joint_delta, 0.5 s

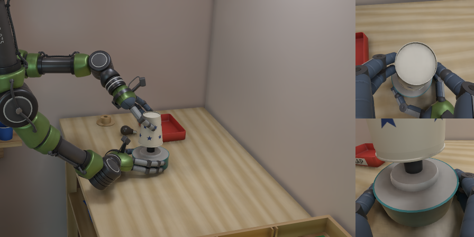R joints -1 0 50 106 -58 -33, 545 -87 25, 94 27 -22, 28 -96 0, 112, tips 0 -64 145, 12 66 147, -12 65 146. L joints -28 2 92 44 -55 67, 553 -84 154, 66 -25 -71, -35 -94 0, 56, tips 0 37 146, 12 -34 146, -12 -37 147. Torso joints 738. Base. Camera -68 -1469 835, 42 81 -40, 90 -44 6

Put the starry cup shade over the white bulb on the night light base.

R500501498500500500485t500537500i500471502m500471503 L499501496500504499485t500497499i500502500m500503500 B500500500
